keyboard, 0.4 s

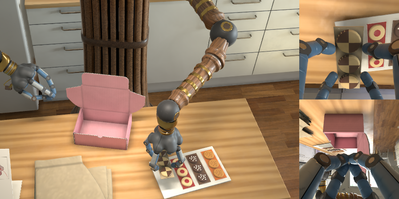R -358 1308 1301, 76 64 -7, 52 -54 66, 5, tips 0 -13 179, 12 -1 180, 0 12 180, -12 -1 180. L 123 1403 1047, 1 100 -1, 55 0 84, 75, tips 0 48 178, 48 -1 178, 2 -47 178, -47 2 178. Base. Camera 2365, 3 71 70, 100 -5 0

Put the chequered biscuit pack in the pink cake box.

R> x5 thumb 0 2 0 index 0 -1 -1 middle 1 0 0 ring 1 0 0 L> a22 r4 w22 e16 x15 middle -1 0 0
